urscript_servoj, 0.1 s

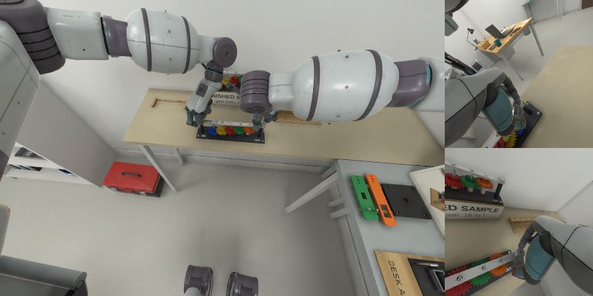R joints 115 33 -105 119 53 -100 131, 648 -84 81, 0 1 -100, 73 -68 -1, 9, tips 24 37 133, 26 76 136, 8 56 78. L joints 118 33 -107 94 112 -102 -143, 632 160 79, 0 0 -100, 92 -38 1, 8, tips 24 -38 133, 27 -77 136, 9 -56 78. Torso joints 436. Base. Camera 205 10 576, 53 8 -84, 15 -99 0
servoj([2.0145, 0.5845, -1.8407, 2.0747, 0.9168, -1.7515, 2.2782]) # right
rq_move(236) # right
set_thumb([0.024, 0.037, 0.133]) # right
set_index([0.026, 0.076, 0.136]) # right
set_middle([0.008, 0.056, 0.078]) # right
servoj([2.0616, 0.5829, -1.8753, 1.6388, 1.9486, -1.7853, -2.4958]) # left
rq_move(238) # left
set_thumb([0.024, -0.038, 0.133]) # left
set_index([0.027, -0.077, 0.136]) # left
set_middle([0.009, -0.056, 0.078]) # left
set_torso([0.436])
set_base([0.000, 0.000, 0.0000])

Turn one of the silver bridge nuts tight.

servoj([2.0157, 0.5872, -1.8424, 2.0764, 0.9159, -1.7480, 2.2696]) # right
rq_move(255) # right
set_thumb([0.024, 0.046, 0.129]) # right
set_index([0.028, 0.067, 0.131]) # right
set_middle([0.008, 0.056, 0.079]) # right
servoj([2.0623, 0.5852, -1.8736, 1.6406, 1.9496, -1.7815, -2.4875]) # left
rq_move(255) # left
set_thumb([0.025, -0.047, 0.130]) # left
set_index([0.028, -0.066, 0.131]) # left
